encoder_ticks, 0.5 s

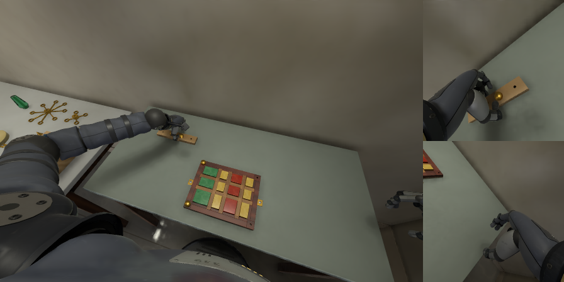R joints 74 111 -93 123 -88 35 168, 358 -443 164, 0 0 -100, 94 35 0, 54, tips 15 12 124, 24 81 126, 6 81 126, -10 40 66, -21 39 59. L joints 43 58 -64 100 36 -52 51, 556 304 35, 0 0 -100, -100 1 0, 20, tips 16 -23 106, 17 -71 108, 7 -43 74, -10 -40 66, -21 -39 59. Torso joints 781. Base. Camera 121 21 634, 58 17 -80, 28 -96 0
2891,3310,989,3450,1051,2448,3960,54,15,12,124,24,81,126,6,81,126,-10,40,66,-21,39,59,2537,2711,1316,3185,2461,1460,2623,20,16,-23,106,17,-71,108,7,-43,74,-10,-40,66,-21,-39,59,781,0,0,2048

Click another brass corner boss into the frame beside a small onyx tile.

2891,3310,989,3450,1051,2448,3960,54,15,12,124,24,81,126,6,82,126,-10,40,66,-22,39,59,2520,2693,1311,3160,2436,1477,2628,20,16,-22,106,17,-71,108,7,-43,74,-10,-40,66,-21,-39,59,781,0,0,2048
